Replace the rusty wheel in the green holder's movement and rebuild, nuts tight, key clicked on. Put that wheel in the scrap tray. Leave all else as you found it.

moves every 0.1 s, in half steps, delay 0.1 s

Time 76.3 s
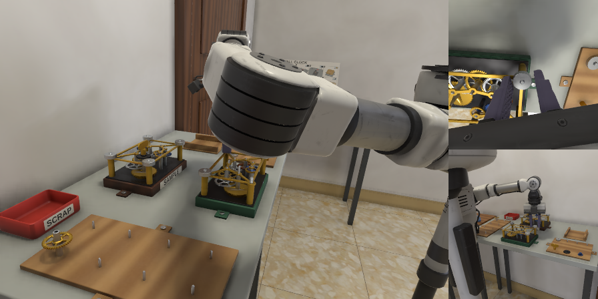C518 R501554413500600500509500600031e507511325

R500500500498616501500e498502501
R500500500500610500489e502494499
R500500500500570500500
hold
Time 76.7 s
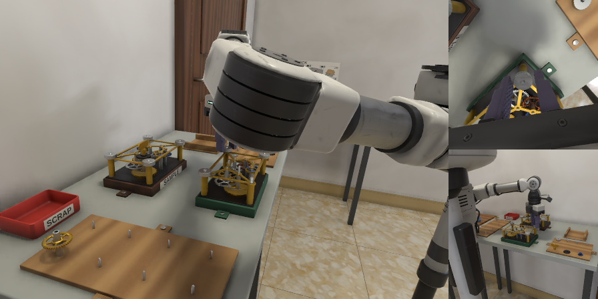C518 R501554413500600500578500563031e507509324

R500500500
R501500502500500500500
hold
R500500500500492500495
R500500500500452500500
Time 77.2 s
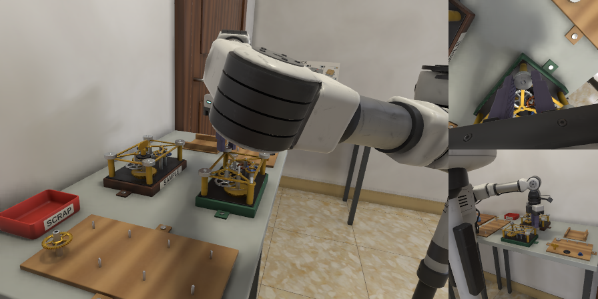C518 R501554413500600500581500559024e507510325

R500500500500408500500
R501500502500386500500e511460495
R501500502502382499500
R501500502502384499500
